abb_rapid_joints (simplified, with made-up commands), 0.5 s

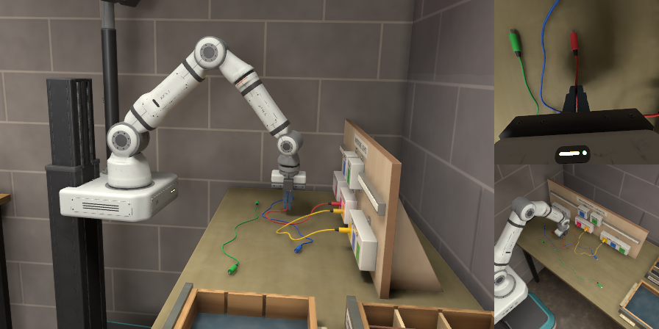R joints -2 40 103 16 38 -106, 597 56 34, -1 17 -98, 100 8 0, 3. Torso joints 515. Base. Camera 729 -1375 476, -18 96 -21, 98 19 2
MoveAbsJ [-1.9,40.1,102.8,16.2,38.5,-105.8], v10, fine, tool0;
g_MoveTo 2.6;
Set_torso [514.7];
Set_base [0.0,0.0,0.0];

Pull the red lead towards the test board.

MoveAbsJ [-1.6,41.3,102.8,16.7,37.4,-106.7], v30, fine, tool0;
g_MoveTo 0.0;
Set_base [-0.1,0.0,0.0];
